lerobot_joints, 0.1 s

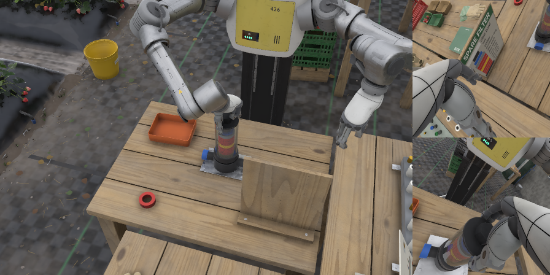R joints 101 36 -108 74 -31 84 57, 551 -26 227, 0 1 -100, -95 31 0, 75, tips 11 6 134, 26 97 135, 7 97 135, -11 44 63. L joints 64 71 -32 107 92 -103 19, 591 364 350, -33 22 -92, -80 44 40, 104, tips 9 10 133, 26 -112 135, 6 -113 135, -11 -43 72. Torso joints 718. Base. Camera 1483 216 1186, -65 -22 -73, -30 95 -2
{"right_j1.pos": 101.2, "right_j2.pos": 36.4, "right_j3.pos": -107.6, "right_j4.pos": 73.9, "right_j5.pos": -30.6, "right_j6.pos": 83.9, "right_j7.pos": 57.3, "right_grip.pos": 72, "right_thumb_x.pos": 11.3, "right_thumb_y.pos": 6.1, "right_thumb_z.pos": 133.9, "right_index_x.pos": 25.7, "right_index_y.pos": 96.8, "right_index_z.pos": 135.3, "right_middle_x.pos": 6.9, "right_middle_y.pos": 96.8, "right_middle_z.pos": 135.3, "right_ring_x.pos": -11.1, "right_ring_y.pos": 44.4, "right_ring_z.pos": 62.9, "left_j1.pos": 64.1, "left_j2.pos": 71.5, "left_j3.pos": -32.4, "left_j4.pos": 107.4, "left_j5.pos": 91.7, "left_j6.pos": -103.2, "left_j7.pos": 18.9, "left_grip.pos": 100, "left_thumb_x.pos": 8.7, "left_thumb_y.pos": 10.1, "left_thumb_z.pos": 133.0, "left_index_x.pos": 25.9, "left_index_y.pos": -112.4, "left_index_z.pos": 134.9, "left_middle_x.pos": 6.5, "left_middle_y.pos": -112.6, "left_middle_z.pos": 135.3, "left_ring_x.pos": -11.2, "left_ring_y.pos": -43.4, "left_ring_z.pos": 72.0, "t1.pos": 717.6, "forward.pos": 0.0, "left.pos": 0.0, "turn_left.pos": 0.0}

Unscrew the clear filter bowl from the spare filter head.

{"right_j1.pos": 103.3, "right_j2.pos": 29.5, "right_j3.pos": -108.1, "right_j4.pos": 68.2, "right_j5.pos": -38.4, "right_j6.pos": 97.0, "right_j7.pos": 36.8, "right_grip.pos": 57, "right_thumb_x.pos": 11.3, "right_thumb_y.pos": 25.3, "right_thumb_z.pos": 132.9, "right_index_x.pos": 24.9, "right_index_y.pos": 85.8, "right_index_z.pos": 135.3, "right_middle_x.pos": 7.1, "right_middle_y.pos": 86.8, "right_middle_z.pos": 134.3, "right_ring_x.pos": -11.1, "right_ring_y.pos": 45.2, "right_ring_z.pos": 60.9, "left_j1.pos": 64.2, "left_j2.pos": 71.4, "left_j3.pos": -32.4, "left_j4.pos": 107.4, "left_j5.pos": 91.7, "left_j6.pos": -103.2, "left_j7.pos": 19.0, "left_grip.pos": 100, "left_thumb_x.pos": 8.8, "left_thumb_y.pos": 9.9, "left_thumb_z.pos": 133.1, "left_index_x.pos": 25.9, "left_index_y.pos": -112.5, "left_index_z.pos": 134.8, "left_middle_x.pos": 6.5, "left_middle_y.pos": -112.6, "left_middle_z.pos": 135.3, "left_ring_x.pos": -11.1, "left_ring_y.pos": -43.4, "left_ring_z.pos": 71.9, "t1.pos": 717.5, "forward.pos": 0.1, "left.pos": 0.0, "turn_left.pos": 0.0}
